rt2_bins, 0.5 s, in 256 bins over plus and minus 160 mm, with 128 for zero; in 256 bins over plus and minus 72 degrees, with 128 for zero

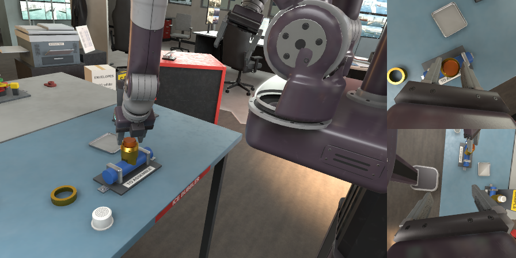R 321 -172 366, 9 46 -88, 94 25 23, 94. L 465 122 120, 43 -29 -86, -56 -83 0, 47. Base. Camera 1 617 490, 42 -79 -44, -85 -51 11

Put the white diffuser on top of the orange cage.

0 128 128 128 128 128 128 0 110 163 139 129 129 140 64 128 128 128
